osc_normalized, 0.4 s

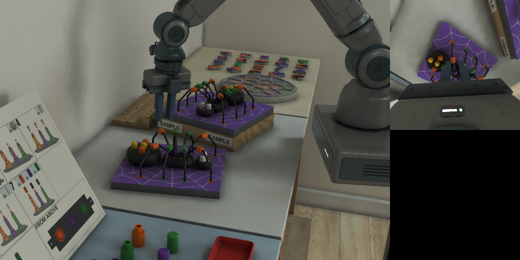R 587 111 931, 5 -8 -100, -83 -56 0, 19. Base. Camera 466 1450 1419, 3 -93 -36, -100 -5 5

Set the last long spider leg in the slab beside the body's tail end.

[-0.343, -0.110, 0.360, -0.012, 0.004, -0.001, -0.08, 0.000, 0.000, 0.000]
